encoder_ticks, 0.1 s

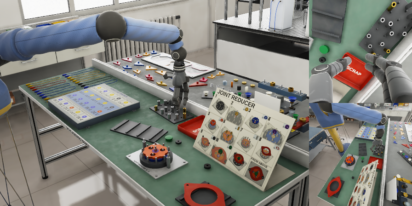R joints 0 103 -22 81 -71 16 85, 485 -955 124, -1 0 -100, 100 -7 -1, 38, tips 0 -37 177, 15 22 178, -15 24 179. Torso joints 693. Base. Camera -1157 -1422 905, 85 32 -41, 32 -94 -6
2052,3219,1800,2967,1241,2226,3013,38,0,-37,177,15,22,178,-15,24,179,693,0,0,2048

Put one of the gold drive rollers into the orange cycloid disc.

1994,3203,1878,2947,1221,2211,3006,23,0,-24,177,15,18,178,-15,19,179,693,0,0,2048
